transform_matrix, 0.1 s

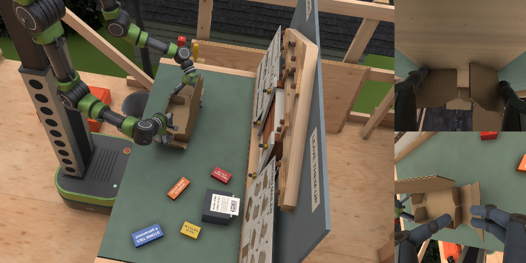R 515 -219 174, 31 37 -88, -6 -91 -40, 29, tips 0 -23 128, 12 23 130, -12 24 130. L 533 75 48, -6 -72 -69, 99 -12 4, 126, tips 0 80 143, 12 -68 148, -12 -82 143. Base. Camera 703 -1162 1472, -5 60 -80, 98 16 6
right matrix: 0.949 -0.061 0.309 0.515 -0.178 -0.913 0.366 -0.219 0.260 -0.403 -0.878 0.174; gripper: 0.029; thumb: 0.000 -0.023 0.128; index: 0.012 0.023 0.130; middle: -0.012 0.024 0.130
left matrix: 0.112 0.992 -0.064 0.533 0.685 -0.124 -0.718 0.075 -0.720 0.037 -0.693 0.048; gripper: 0.126; thumb: 0.000 0.080 0.143; index: 0.012 -0.068 0.148; middle: -0.012 -0.082 0.143
base: 0.000 0.000 0.000

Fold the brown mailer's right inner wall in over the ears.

right matrix: 0.935 -0.069 0.349 0.515 -0.238 -0.850 0.471 -0.262 0.264 -0.523 -0.810 0.148; gripper: 0.028; thumb: 0.000 -0.024 0.129; index: 0.012 0.022 0.131; middle: -0.012 0.023 0.130
left matrix: 0.112 0.992 -0.065 0.532 0.686 -0.125 -0.717 0.074 -0.719 0.036 -0.694 0.046; gripper: 0.124; thumb: 0.000 0.072 0.146; middle: -0.012 -0.067 0.148
